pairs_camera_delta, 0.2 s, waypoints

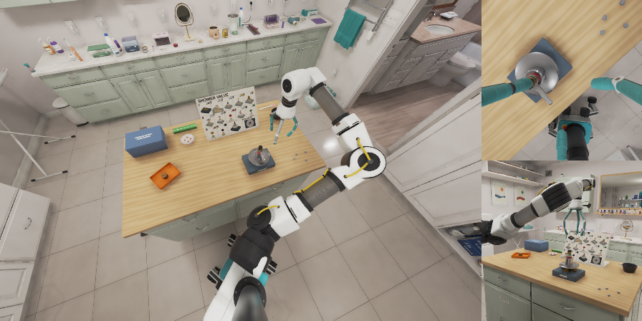R 196 -130 833, 0 52 85, 57 70 -43, 90, tips 0 -51 200, 44 26 199, -44 26 199. Base. Head -59 58. Camera 1837, 0 -52 -85

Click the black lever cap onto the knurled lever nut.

done
